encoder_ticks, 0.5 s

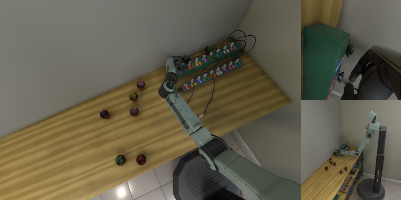R joints -4 24 72 -65 -54 -9, 762 -157 96, 9 -94 -34, 99 11 -2, 0, tips 25 41 130, 25 66 131, 8 55 75, -14 52 67. Torso joints 691. Base. Camera 347 191 840, 38 -8 -92, -45 -88 -11
2001,2316,2869,1307,1437,1950,0,25,41,130,25,66,131,8,55,75,-14,52,67,691,0,0,2048

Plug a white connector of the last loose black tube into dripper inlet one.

2005,2310,2876,1309,1440,1947,0,28,54,123,27,56,125,8,54,75,-14,52,67,691,0,0,2048
